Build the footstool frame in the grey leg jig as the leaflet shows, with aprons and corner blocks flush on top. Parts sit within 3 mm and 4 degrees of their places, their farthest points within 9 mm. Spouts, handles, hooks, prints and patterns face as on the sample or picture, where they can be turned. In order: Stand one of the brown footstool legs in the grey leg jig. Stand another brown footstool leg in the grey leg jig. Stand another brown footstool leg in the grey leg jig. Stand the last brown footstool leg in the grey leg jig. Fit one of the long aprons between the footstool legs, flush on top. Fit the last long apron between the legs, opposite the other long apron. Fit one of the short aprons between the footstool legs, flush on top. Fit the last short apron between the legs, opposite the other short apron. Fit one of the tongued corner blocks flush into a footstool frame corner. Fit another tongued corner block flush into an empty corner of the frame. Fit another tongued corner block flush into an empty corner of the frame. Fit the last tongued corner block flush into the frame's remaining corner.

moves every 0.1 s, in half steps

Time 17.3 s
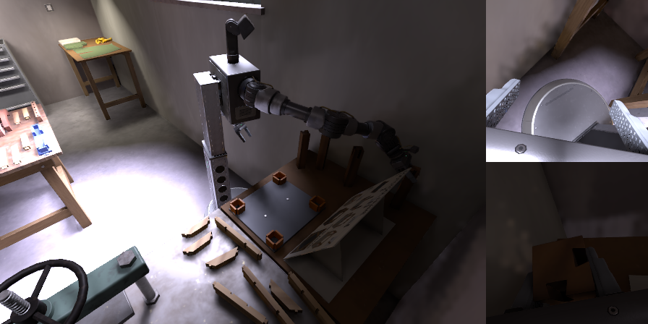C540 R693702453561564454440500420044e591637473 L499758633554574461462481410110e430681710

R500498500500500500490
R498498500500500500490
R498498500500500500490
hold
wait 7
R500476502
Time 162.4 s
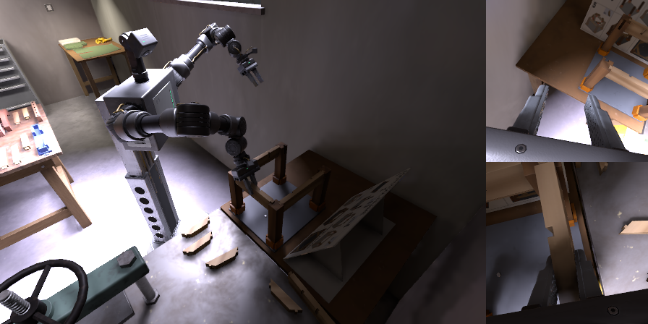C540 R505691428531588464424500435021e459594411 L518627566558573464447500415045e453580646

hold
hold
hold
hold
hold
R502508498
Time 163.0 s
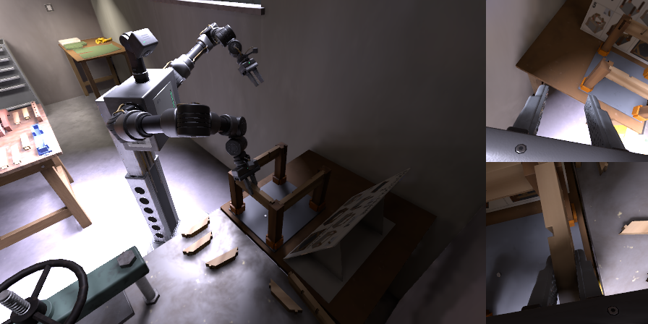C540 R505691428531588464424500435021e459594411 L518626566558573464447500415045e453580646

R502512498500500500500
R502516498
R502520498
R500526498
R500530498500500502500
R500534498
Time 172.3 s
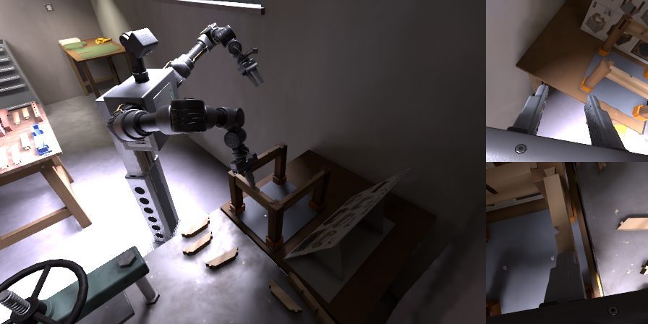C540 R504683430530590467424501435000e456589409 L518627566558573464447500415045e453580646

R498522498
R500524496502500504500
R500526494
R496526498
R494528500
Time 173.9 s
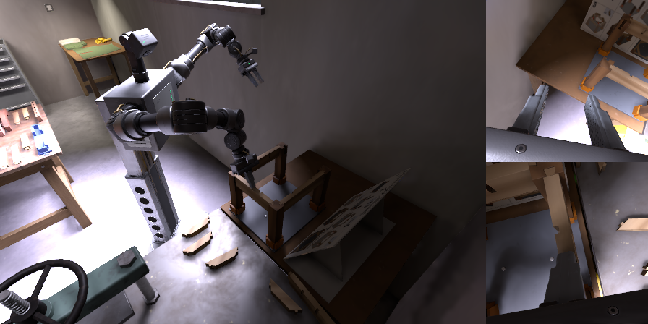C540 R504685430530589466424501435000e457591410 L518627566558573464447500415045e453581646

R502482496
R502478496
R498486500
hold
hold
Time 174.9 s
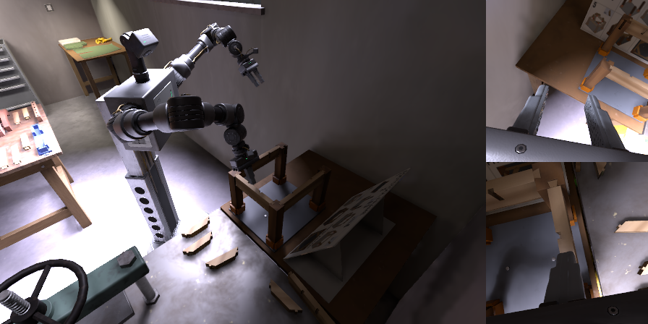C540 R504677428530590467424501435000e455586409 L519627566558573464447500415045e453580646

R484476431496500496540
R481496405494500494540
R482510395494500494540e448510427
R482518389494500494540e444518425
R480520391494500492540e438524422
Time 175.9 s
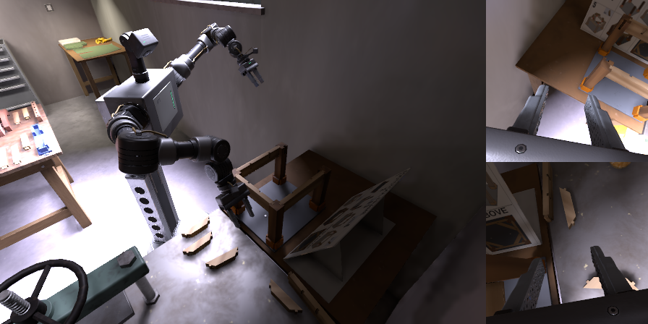C540 R495682381539583460425504435057e427597376 L518627566558573464447500415045e453580646

R491508453498500498500e462526470
R495504478
hold
R502498500
hold
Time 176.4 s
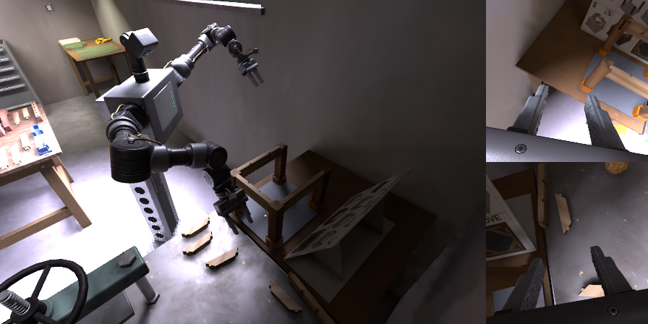C540 R494683377539583460425504434057e422600372 L519627566558573464447500415045e453580646

hold
B504500502
B516500508
B532500516
B546501523
B552501527
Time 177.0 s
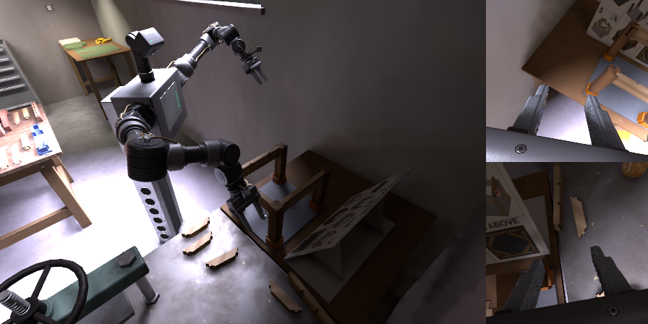C540 R510682381542582461427505431057e440600373 L526626570560573466450501413045e460580648

R514506503 L514508503 B554501528
B548501524
R490494501 B537501520
R486494499 B520500511
L486492497
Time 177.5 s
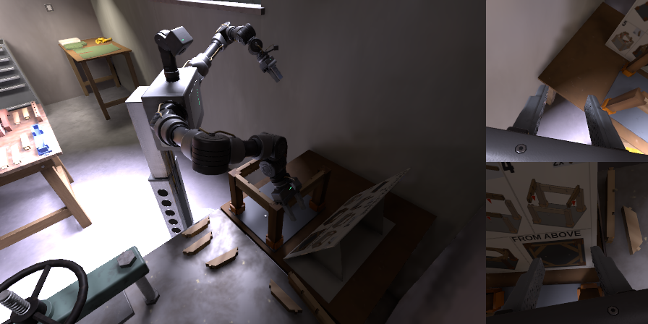C540 R546683391543583465433503426057e474600378 L547628582561573471457500410045e471580653

hold
hold
hold
hold
hold
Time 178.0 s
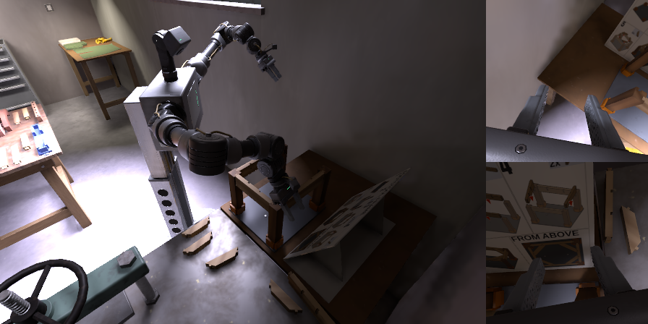C540 R544683391544583465433504426057e473600378 L545627581562573471457500410045e471580653

hold
hold
hold
hold
hold
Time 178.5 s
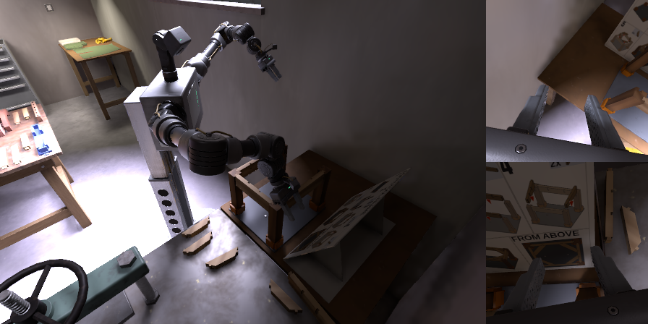C540 R544683391544582465433504426057e473600378 L545627581562573471457500410045e471580653

R501496486
R498494468
R495504444498500498500e462530468
R494522426498500496500e454548461
R495538408496500494500e438562455
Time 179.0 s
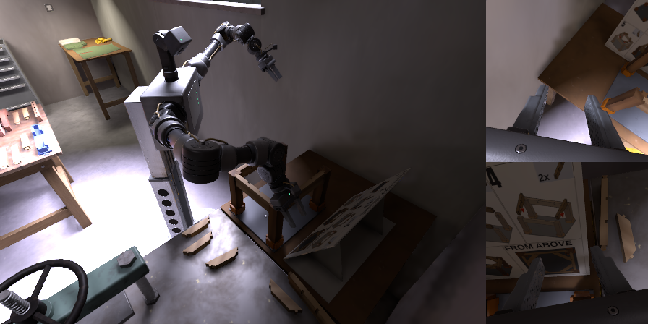C540 R544684382545582464433504426057e467605373 L545627581562573471457500410045e471580653

R495544402496500494500
R496546400496500494500
R495546404496500494500
R495552408496498492500
R495560412496498492500
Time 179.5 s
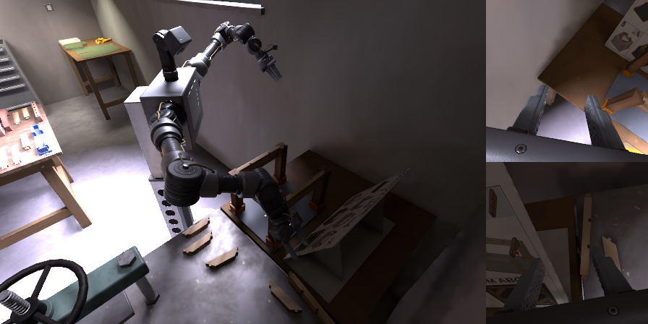C540 R543695358549579462433505426057e455616365 L545627581562573471457500410045e471580653

R495570418496500494500
R498578428496500494500
R499588444496500494500
R500594456496498492500e512550507
R500592472496498494500e514554509
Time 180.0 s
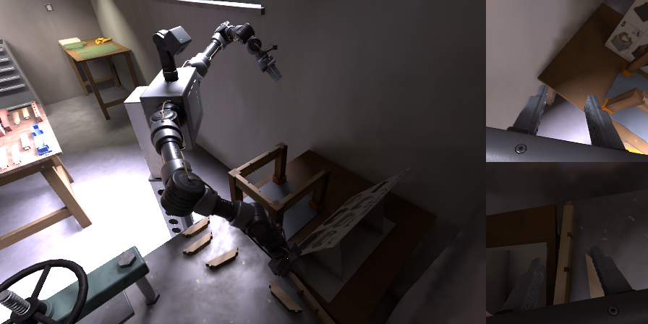C540 R542715341552575460434506425057e454625365 L546627581562573471457500410045e471580653

R499584482498500494500
R500566494498500496500
R500546500
R500526502
hold
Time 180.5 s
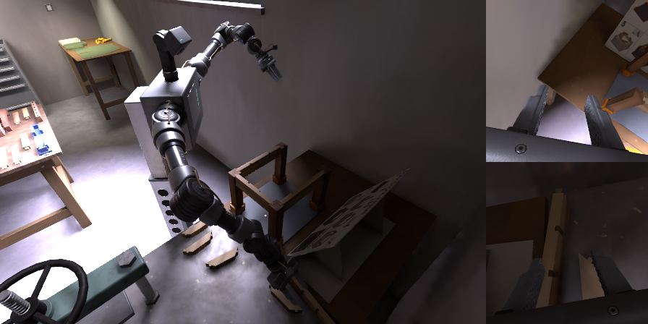C540 R542729338555573459434507425057e458634367 L546627581562573471457500410045e471580653

hold
hold
hold
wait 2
R502498502
hold
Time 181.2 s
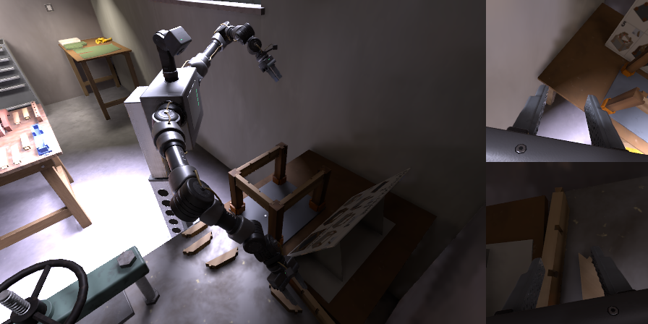C540 R542729339555573459434507425057e458634367 L546627581562573471457500410045e471580653

hold
hold
R516510505
R534522506
R548536503
R550544493
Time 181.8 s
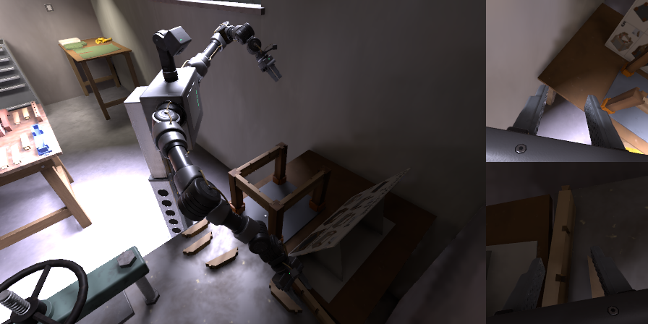C540 R547733339555573459434507425057e464637371 L545627581562573471457500410045e471580653

R547548485
R539544480
R527534479
R519524487
R510514493
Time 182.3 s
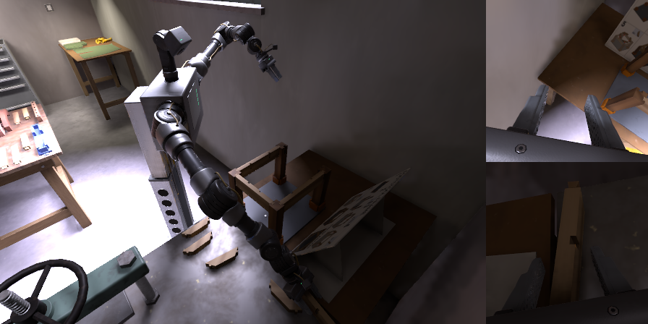C540 R556743335555573459434507425057e474649381 L546627581562573471457500410045e471580653

hold
hold
R498498500500500500460
R498498500500500500460
R498500498500500500460
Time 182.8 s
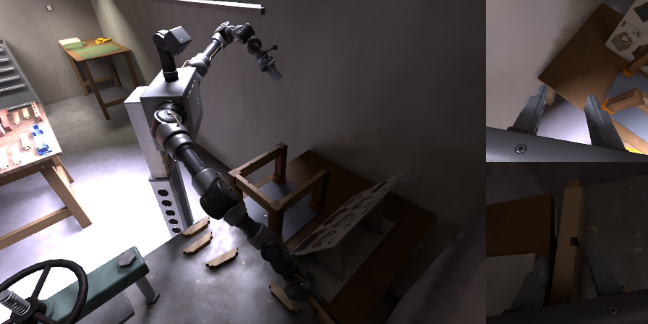C540 R556743335555573459434507425039e475650382 L545627581562573471457500410045e471580653

R500500500500500500461
hold
hold
hold
hold
R500480500
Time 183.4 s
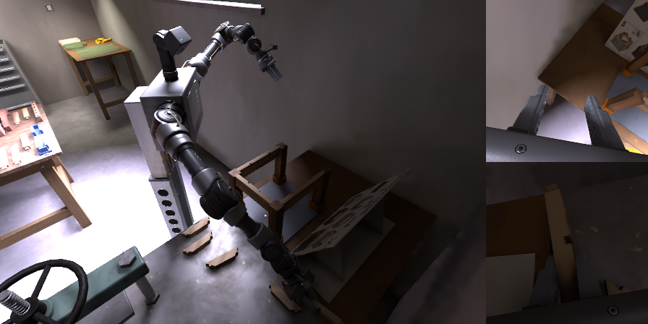C540 R556743335555573459434507425020e475650382 L545627581562573471457500410045e471580653

R498458500
R496426496
R490408495500502500500e470422458
R476392493500508500500
R464390496500514500500
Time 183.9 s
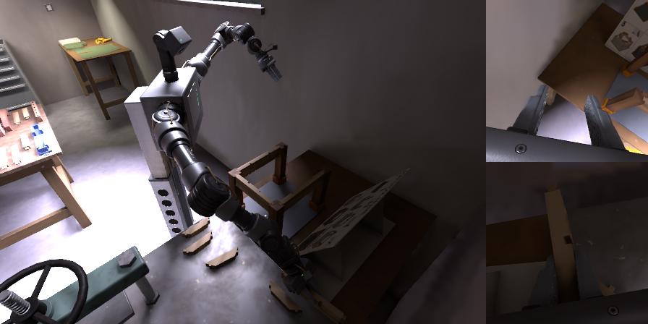C540 R553724334553573457432507427020e469636373 L546627581562573471457500410045e471580653

R462386506500514502500
R465388518500514502500
R472388529498512502500
R476388535498512502500
R482388541500510502500e478454493
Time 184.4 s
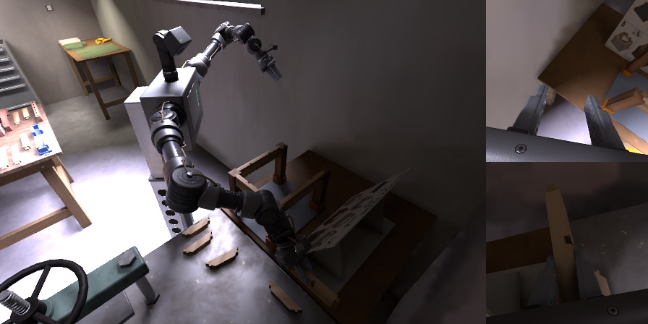C540 R546697340548573451424506435020e456622366 L546627581562573471457500410045e471580653

R481390545500510502500
R483394555500508500500
R482400563498508502500
R482414577
R481430591500504502500e535452520
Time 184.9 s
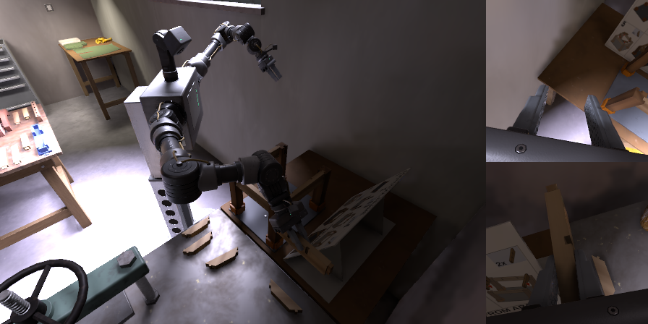C540 R541673355545573448421505439020e455612366 L545627581562573471457500410045e471580653

R478456605500504502500e544440529
R478478611e556430539
R479494619e569422554
R483500619500500502500e578416570
R489502622e587416587
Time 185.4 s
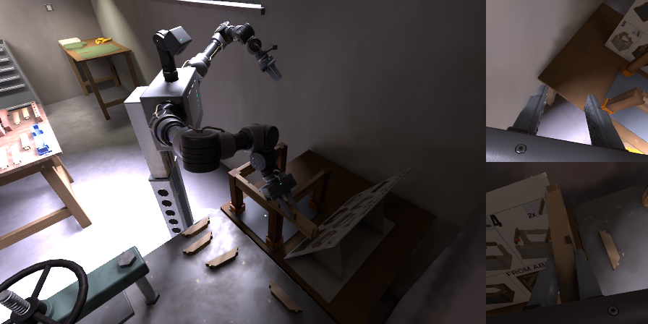C540 R537669382544573447421504439020e469596376 L546627581562573471457500410045e471580653

R495500620498498504500e591422601
R505496620e590422619
R513494619500498502500e581422635
R521490619500498502500e571436636
R528488616e559448635
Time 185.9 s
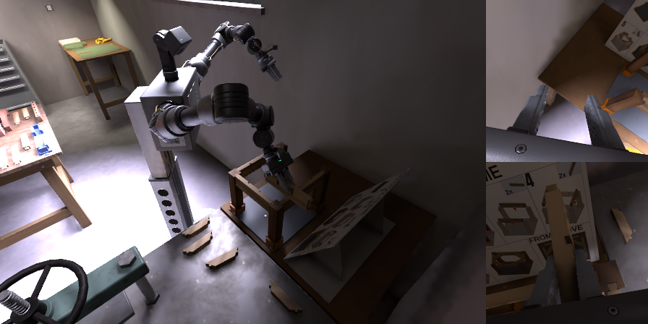C540 R540668411544573447422502438020e489578405 L546627581562573471457500410045e471580653

R534488614500498502500e549464627
R540488612e542478616
R544488611500498500500e536494606
R548488611500498500500e530500602
R550490609500498500500e524502602
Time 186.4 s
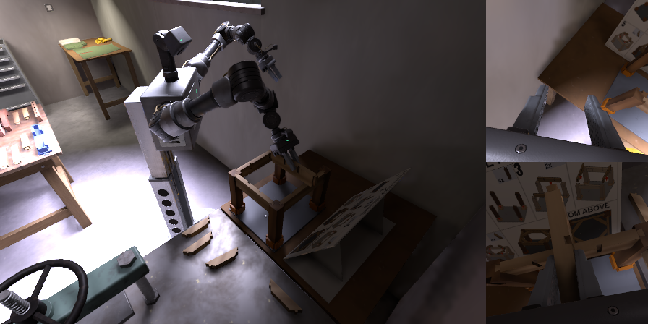C540 R550665438544573448422502437020e500573433 L546627581562573471457500410045e471580653

R550490609e516496615
R550492609500498500500e512502617
R548494609e510512611
R548506609500498500500
R548518605
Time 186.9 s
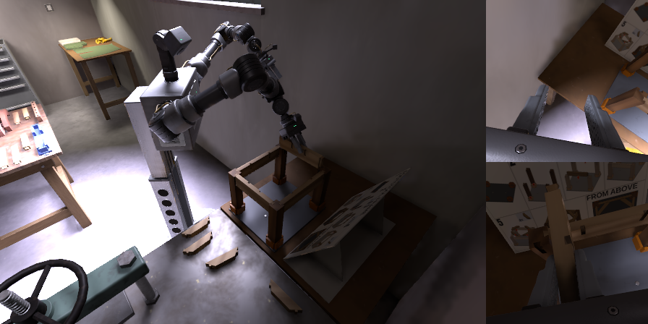C540 R562665465544573448423501436020e503576460 L545627581562573471457500410045e471580653

R545534589
R538542570
R526544543
R513538521500500500500
R504522504
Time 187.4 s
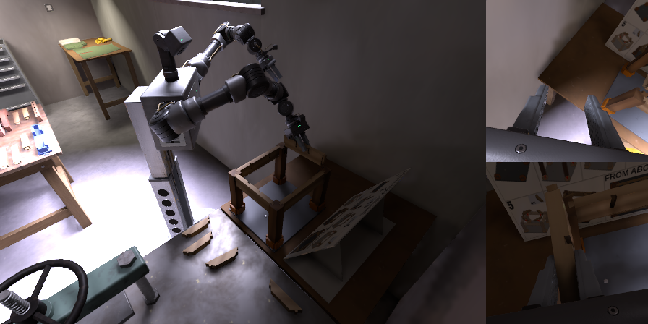C540 R569674478544573448423501436020e507588476 L546627581562573471457500410045e471580653

R500508500
hold
R498500500
hold
R498502500
R498506500
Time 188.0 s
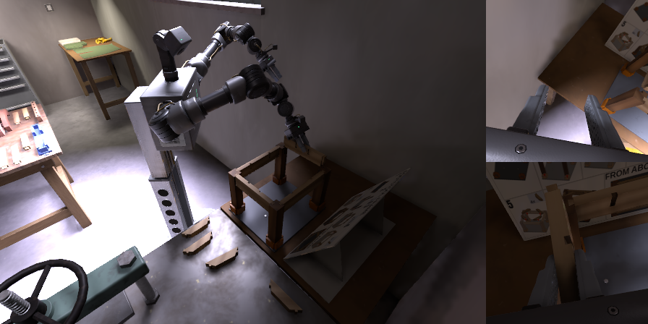C540 R569675478544573448423501436020e507589476 L546627581562573471457500410045e471580653

R498510500502498500500
R498512500
R498512500
R498512500
R500510500
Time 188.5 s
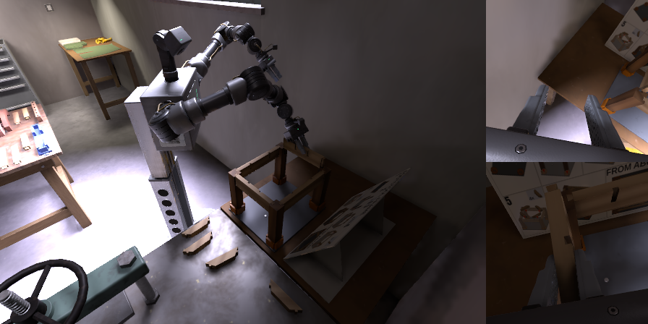C540 R569678478544574449423501436020e508591476 L546627581562573471457500410045e471580653

R500512500
R500516498
R502520496
R502520496
R502520496500500502500
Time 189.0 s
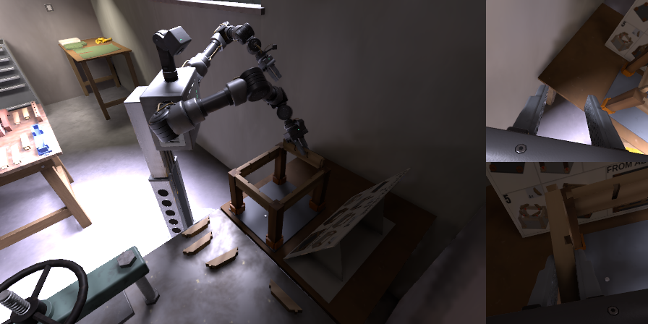C540 R568679478544574449423501436020e508592476 L545627581562573471457500410045e471580653

R502522496
R502522496
R502520494
hold
hold
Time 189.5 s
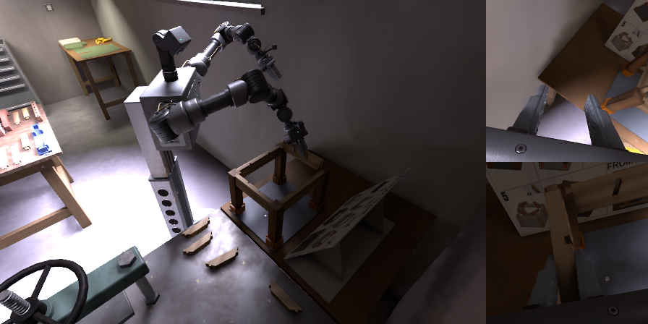C540 R568682478544574449423501436020e509594476 L545627581562573471457500410045e471580653

R502510496
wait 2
R502514494
R504520494
R504524494
R504524494
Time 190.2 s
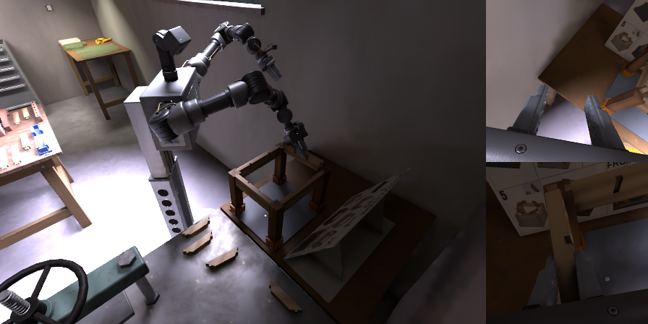C540 R569684478544574449423501436020e509596476 L545627581562573471457500410045e471580653

R504522494
R502522494
R502522494
R502524494
R502524494
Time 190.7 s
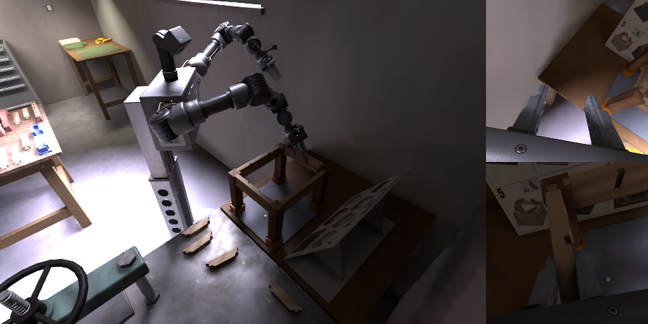C540 R569687478544574449423501436020e509598476 L545627581562573471457500410045e471580653

R502524496
R502522496
R502522496
R502522496
R502524496e506522492
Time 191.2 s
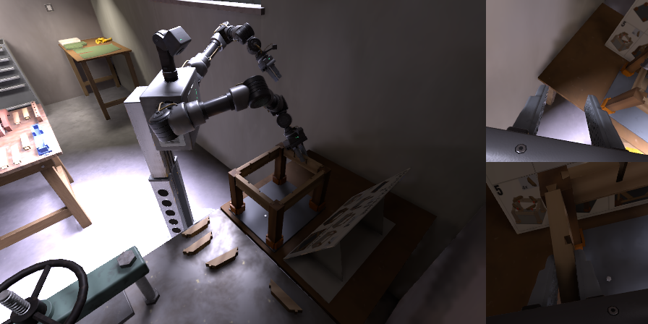C540 R569690478544574449423501436020e510600477 L545627581562573471457500410045e471580653

R502524496e509526488
R500524496e509526488
hold
R500518496
hold
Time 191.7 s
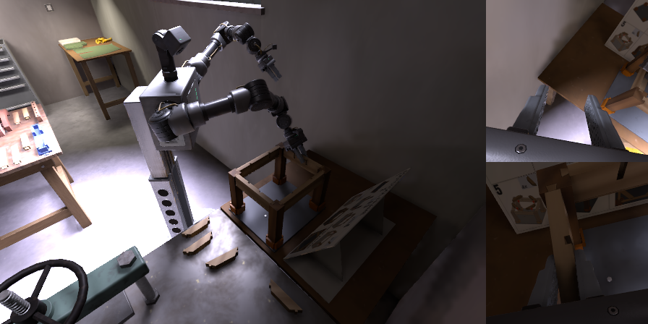C540 R569691478545573448423501436020e511603475 L545627581562573471457500410045e471580653

hold
hold
R500510498
R500504500500500502500
R500502500
R500500500500500500525
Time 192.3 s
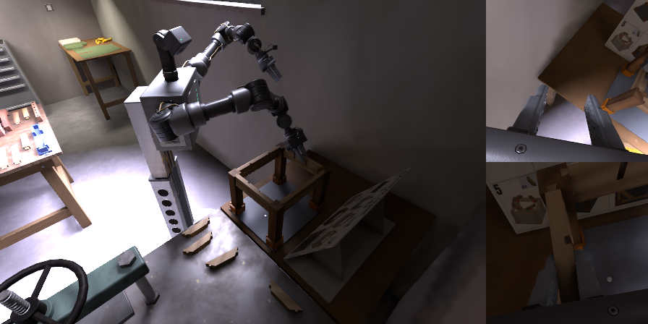C540 R569691478544573448423501436020e511603476 L546627581562573471457500410045e471580653

hold
hold
R500498500
hold
hold
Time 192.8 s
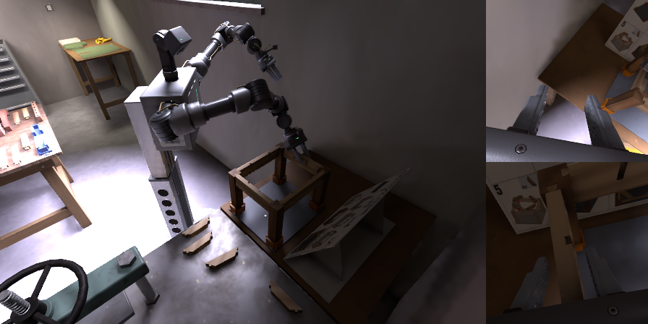C540 R569691478544573448423501436045e511603475 L546627581562573471457500410045e471580653

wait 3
R500496498 L500496500
R500484498e500486500 L500484500e500486500
R500468500e500468502 L500466500e500468500
R498452500e500452502 L498450498e500452500
R498442500e498446500 L498442498e498446498
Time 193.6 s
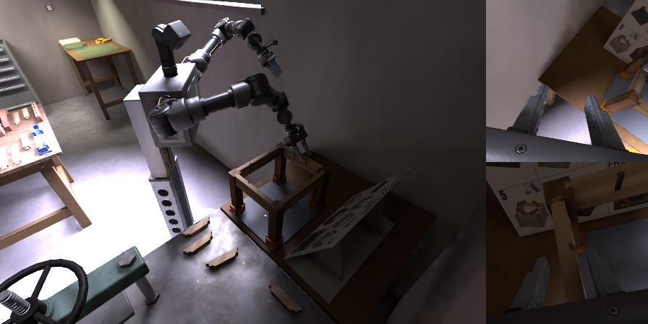C540 R569684478544573448423501436045e511597476 L546620581562573471457500410045e471575653

R498446498e500450498 L498446498e498450498
R500452498e500454500 L500452500e500456500
R500456500e500456500 L500458500e500458502
R500456500e500456502 L502458502e500456500
R500458500e500458500 L500458502e500456500
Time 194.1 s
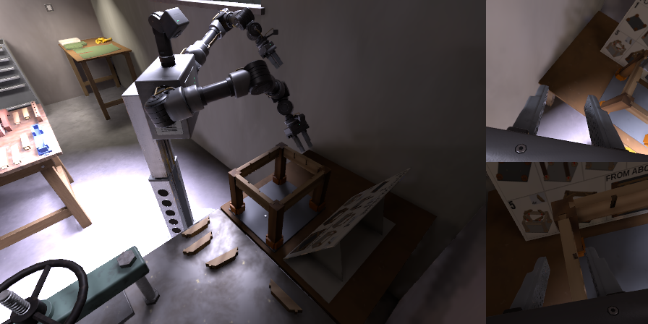C540 R569672478544573448423501436045e511585475 L546608581562573471457500410045e471563653

R500464500e502464502 L498464500e502460502
R498480500e502478502 L498478498e504472502
hold
hold
R502500500
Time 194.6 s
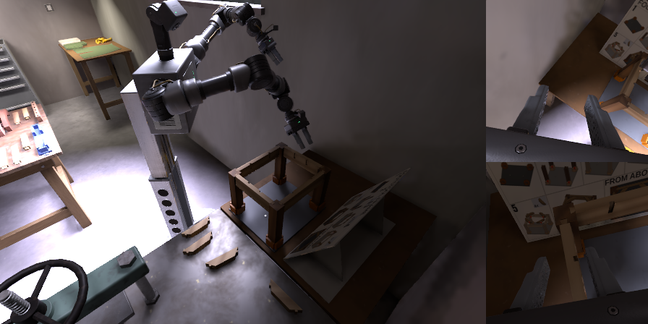C540 R569668478544573448423501436045e511580475 L546604581562573471457500410045e471558653

hold
hold
R498478500
R496456500
R492430498500504500500
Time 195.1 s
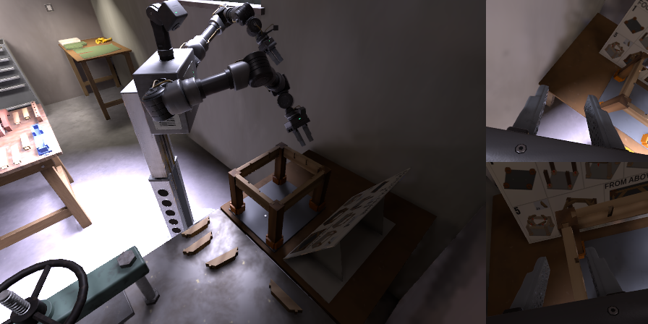C540 R568663478545573448423501436045e510578475 L546604581562573471457500410045e471558653

R480420491500508502523e480430493
R454430471502516502500e476420491
R425452450502524502500e473418482
R405468437502528502500e475426477
R400476432502532502500e473430476
